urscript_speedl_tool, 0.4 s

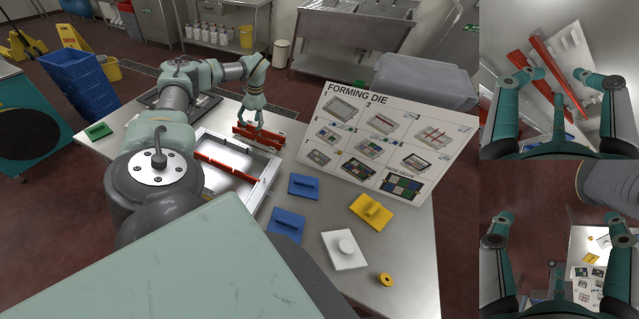R 456 255 -188, 0 100 0, -53 0 85, 142, tips 0 -82 147, 71 41 147, -71 41 147. L 56 534 655, 0 100 0, 50 0 87, 51, tips 0 34 146, 29 -17 147, -29 -17 147. Base. Head 58 50. Camera 591, 0 76 64, 100 0 0

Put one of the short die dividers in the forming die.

speedl(in_tool([0.000, 0.000, 0.000, 0.00, 0.00, 0.00]), a=5) # right
rq_move(0) # right
set_thumb([0.000, 0.000, 0.000]) # right
set_index([0.000, 0.000, 0.000]) # right
set_middle([0.000, 0.000, 0.000]) # right
speedl(in_tool([0.000, 0.003, 0.042, 0.00, 0.00, 0.00]), a=5) # left
rq_move(162) # left
set_thumb([0.000, 0.000, 0.000]) # left
set_index([0.000, 0.000, 0.000]) # left
set_middle([0.000, 0.000, 0.000]) # left
set_base([0.000, 0.000, 0.000])
set_head([0.00, 0.00])
